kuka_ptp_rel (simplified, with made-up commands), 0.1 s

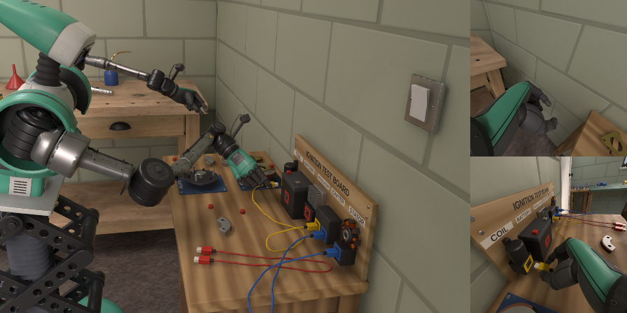R joints 73 8 -65 73 -1 -108 145, 680 -93 50, 68 -5 -73, 0 -100 6, 5, tips 18 33 124, 15 61 125, 7 45 63, -10 43 56, -22 42 51. L joints 28 105 -24 122 46 -44 130, 560 410 141, 61 -36 -71, -50 -86 1, 15, tips 14 -26 124, 15 -68 125, 7 -43 74, -10 -41 66, -22 -39 60. Torso joints 179. Base. Camera 311 -1246 598, 21 91 -36, 98 -21 3

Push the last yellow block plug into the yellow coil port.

R: GRIP(0.0)
L: GRIP(15.2)
